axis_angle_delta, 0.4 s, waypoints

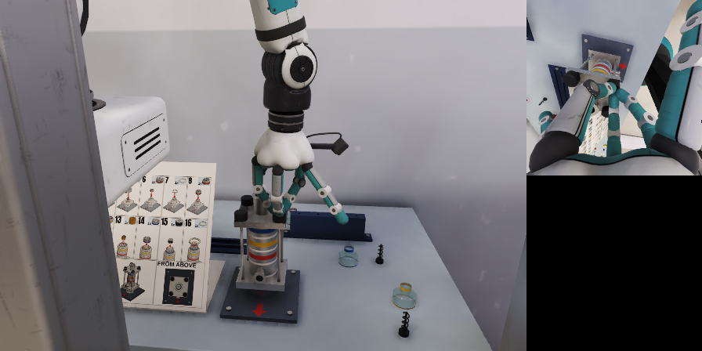R 338 -242 222, 5 5 -100, -72 69 0, 3, tips 0 -9 146, 113 -36 129, 6 7 146, -7 8 146, -113 -37 129. Base. Camera -326 -287 520, 94 11 -34, 11 -99 -1

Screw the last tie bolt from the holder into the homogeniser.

position: 0.3 0.1 0.2; rotation: 0.53 -0.64 0.56 0.8; gripper: 1.7; thumb: 0.0 -0.3 0.2; index: 0.1 0.0 -0.1; middle: -0.1 1.1 0.4; ring: -0.7 0.5 0.4; little: 0.0 0.0 0.0
base: 0.0 0.0 0.0
